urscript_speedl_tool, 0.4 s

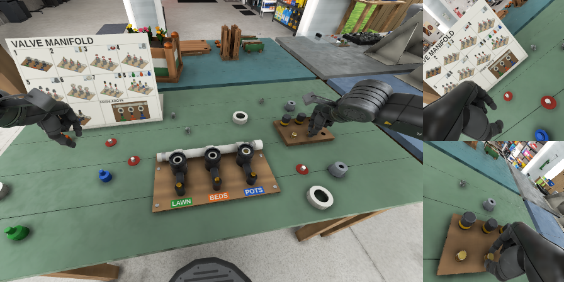R 352 404 410, 0 100 0, 30 0 96, 4, tips 15 32 124, 16 58 126, 7 44 75, -10 40 66, -21 39 60. L -352 320 292, 0 100 0, 10 0 -100, 11, tips 15 -28 124, 15 -65 125, 6 -44 75, -10 -40 66, -21 -39 60. Base. Head -6 41. Camera 444, 1 75 66, 100 -1 0

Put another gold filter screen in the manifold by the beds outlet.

speedl(in_tool([0.005, -0.003, -0.035, 0.00, 0.00, 0.00]), a=5) # right
rq_move(255) # right
set_thumb([0.003, 0.022, -0.007]) # right
set_index([0.004, -0.020, -0.008]) # right
set_middle([0.000, 0.000, -0.012]) # right
set_ring([0.000, 0.000, -0.010]) # right
set_little([0.001, 0.000, -0.007]) # right
speedl(in_tool([0.000, 0.000, 0.000, 0.00, 0.00, 0.00]), a=5) # left
rq_move(223) # left
set_thumb([0.000, 0.000, 0.000]) # left
set_index([0.000, 0.000, 0.000]) # left
set_middle([0.000, 0.000, 0.000]) # left
set_ring([0.000, 0.000, 0.000]) # left
set_little([0.000, 0.000, 0.000]) # left
set_base([0.000, 0.000, 0.000])
set_head([0.00, 0.00])
